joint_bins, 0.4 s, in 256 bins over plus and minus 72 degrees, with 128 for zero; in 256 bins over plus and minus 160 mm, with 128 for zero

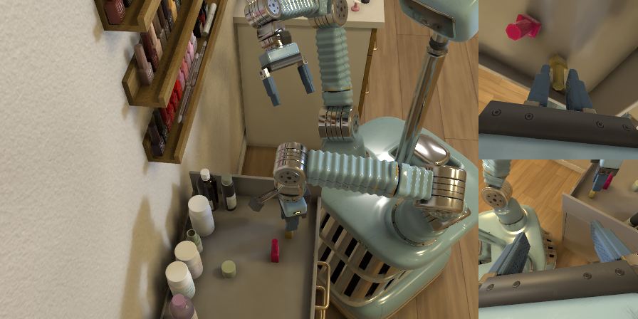R joints -33 -25 -13 97 16 88 114, 284 -171 224, 15 73 -67, 99 -10 12, 94. L joints -10 27 37 77 -30 95 -156, 468 37 67, 0 0 -100, -37 -93 0, 27. Torso joints 255. Camera 891 519 1101, -33 -54 -78, -80 59 -7

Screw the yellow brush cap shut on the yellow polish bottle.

128 128 128 128 128 128 128 255 122 127 120 125 131 129 164 74 128
